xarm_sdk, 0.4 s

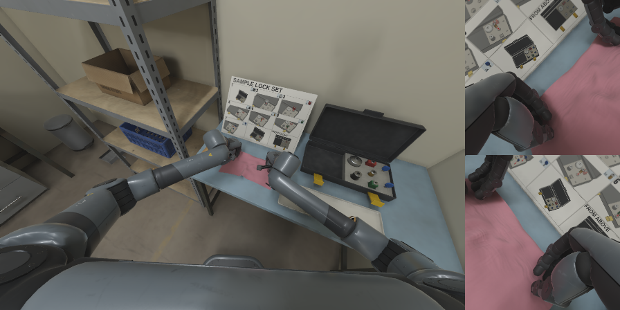R 537 -156 17, 1 0 -100, 100 -3 1, 6, tips 17 35 123, 25 58 125, 6 58 124, -13 40 67. L 604 15 17, 1 0 -100, -82 58 -1, 7, tips 16 -35 124, 25 -59 125, 6 -58 124, -14 -58 121. Base. Camera 124 3 644, 61 3 -79, 4 -100 0
right.set_servo_cartesian([537.2, -155.6, 17.2, 179.6, -0.1, 88.2])
right.set_gripper_position(56)
right.move_thumb(16.9, 35.2, 123.4)
right.move_index(24.5, 58.2, 124.5)
right.move_middle(5.6, 57.9, 124.3)
right.move_ring(-13.1, 40.3, 66.7)
left.set_servo_cartesian([604.0, 15.1, 17.5, -179.5, 0.3, -125.4])
left.set_gripper_position(62)
left.move_thumb(16.5, -35.1, 123.8)
left.move_index(24.6, -58.9, 125.1)
left.move_middle(5.6, -58.3, 124.4)
left.move_ring(-13.6, -58.2, 121.1)
base.move(0.0, 0.0, 0.0)

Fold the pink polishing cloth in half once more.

right.set_servo_cartesian([530.9, -154.4, 29.2, 179.8, 0.0, 88.2])
right.set_gripper_position(203)
right.move_thumb(16.9, 24.0, 123.9)
right.move_index(25.5, 67.6, 124.6)
right.move_middle(5.6, 66.9, 124.3)
right.move_ring(-13.1, 40.3, 66.8)
left.set_servo_cartesian([598.3, 18.3, 30.2, -179.7, 0.3, -125.4])
left.set_gripper_position(162)
left.move_thumb(17.2, -27.0, 123.8)
left.move_index(25.5, -66.3, 124.2)
left.move_middle(5.6, -66.3, 124.4)
left.move_ring(-14.6, -66.2, 121.1)
